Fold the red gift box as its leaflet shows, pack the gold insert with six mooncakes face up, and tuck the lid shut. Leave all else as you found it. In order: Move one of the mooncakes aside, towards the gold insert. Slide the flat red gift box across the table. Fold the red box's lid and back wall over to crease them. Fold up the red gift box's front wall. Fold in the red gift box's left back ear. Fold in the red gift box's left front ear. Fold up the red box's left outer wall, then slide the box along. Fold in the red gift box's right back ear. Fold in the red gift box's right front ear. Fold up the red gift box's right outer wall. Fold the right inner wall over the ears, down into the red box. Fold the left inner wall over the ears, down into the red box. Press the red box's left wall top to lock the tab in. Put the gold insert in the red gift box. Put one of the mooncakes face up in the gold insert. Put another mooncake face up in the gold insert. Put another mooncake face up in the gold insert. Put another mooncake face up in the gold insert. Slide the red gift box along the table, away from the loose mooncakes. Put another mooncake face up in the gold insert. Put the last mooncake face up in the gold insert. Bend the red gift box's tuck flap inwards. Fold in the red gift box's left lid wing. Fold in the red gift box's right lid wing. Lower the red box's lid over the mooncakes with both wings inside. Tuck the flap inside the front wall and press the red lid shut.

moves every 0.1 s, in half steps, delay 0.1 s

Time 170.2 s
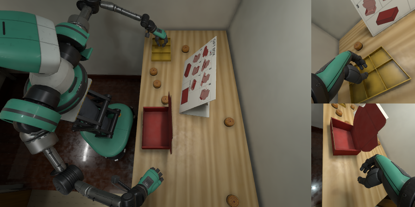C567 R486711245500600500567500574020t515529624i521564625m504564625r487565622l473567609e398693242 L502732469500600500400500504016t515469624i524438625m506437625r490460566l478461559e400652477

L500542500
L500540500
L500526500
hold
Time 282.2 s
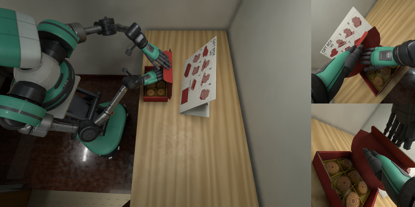C567 R491722385531593519579464550030t556604574i527644597m504653602r483646596l460622585e405704300 L487693396493599509407490535034t555396575i526352591m503343597r482355597l460377585e419679458

R490520489r496497503 L502522501i503509510
R464500474497500507500 L489486499i502509510m503505507r501501502
R444480449495500511500r501499500 L489454499i501508508m503506508
R441472423493500514500r503502498 L501438498i500506506m503507508
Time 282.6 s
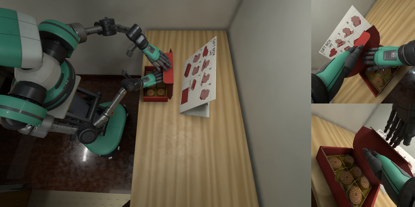C567 R487725381528594517580467550030t556604574i527644597m504653602r479643599l460622585e402706298 L487693396492599509407489535029t555396575i529359600m504344599r482355597l460377585e419680458

R457476428494500513500 L509448500i499504503m501503504r500499499
R479488461r502501499 Li498502502m499500500r500498498
Rr501500500 L502494501i498494495m499498498
R499500502 Li499493494
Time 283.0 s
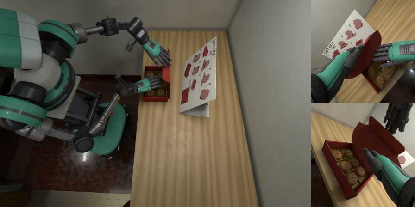C567 R480721370522596515582473551030t556604574i527644597m504653602r482644597l460622585e399707288 L488685395489599510408486536025t555396575i528364604m505348604r482354597l460377585e424677455

Li499495494
R498500499 L499498502i500498497
R480516510503506499500 L501502531499504497500i500499498
R454538527507512499500 L503506577495512496500i500499499
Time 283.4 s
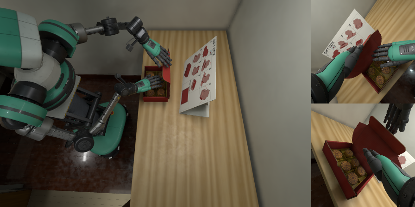C567 R480721370522596514582474551030t556604574i527644597m504653602r482645597l460622585e399707288 L488685396489599510408486536029t555396575i527357597m505347602r482354597l460377585e424676455

R433554543510516498500 L505508611492516494500
R429556546511518496500 L504506622492518494500
R429558546511518496500 L505508620493518492500e419462568
R431558543512518497500 L506510618493516492500
